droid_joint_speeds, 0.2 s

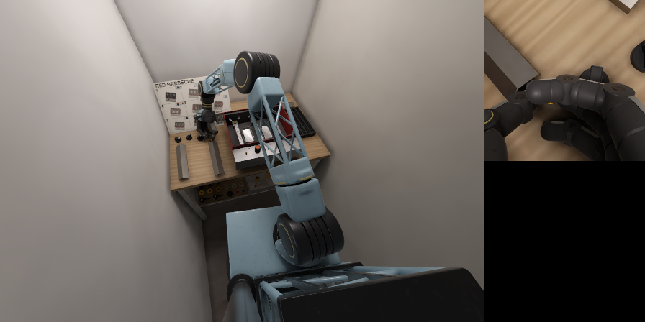R joints -9 60 19 72 3 72 -27, 709 329 17, -46 17 -87, 62 76 -18, 17, tips 0 -39 176, 30 -23 134, 0 1 172, -30 -16 151. Torso joints 497. Base. Camera 9 195 795, 53 -7 -84, -13 -99 0

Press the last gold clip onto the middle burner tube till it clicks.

[0.00, 0.00, 0.00, 0.00, 0.00, 0.00, 0.00, 0.91, 0.000, 0.011, 0.000, 0.000, 0.000, 0.000, 0.000, 0.000, 0.000, 0.000, 0.000, 0.000, 0.000, 0.000, 0.000, 0.00]
